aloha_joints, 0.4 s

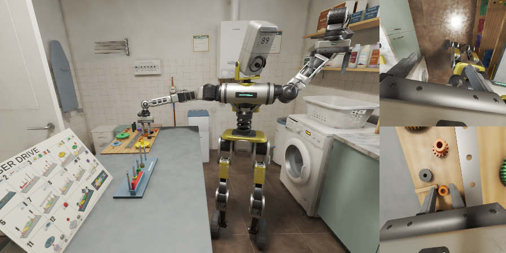R joints 107 129 -108 71 -82 77 -75, 91 -695 42, 28 8 -96, 28 -96 0, 30. L joints 24 141 12 103 149 -110 19, 229 332 466, 0 0 -100, 0 -100 0, 110. Torso joints 464. Base. Camera 1208 17 507, -90 -30 -32, -30 95 -3
[0.412, 2.455, 0.216, 1.794, 2.601, -1.922, 0.329, 1.00, 1.863, 2.251, -1.878, 1.244, -1.428, 1.352, -1.301, 0.27, 0.464, 0.000, 0.000, 0.000]

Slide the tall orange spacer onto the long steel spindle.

[0.412, 2.455, 0.216, 1.794, 2.601, -1.922, 0.328, 1.00, 1.852, 2.251, -1.862, 1.250, -1.426, 1.361, -1.296, 0.00, 0.464, 0.000, 0.000, 0.000]
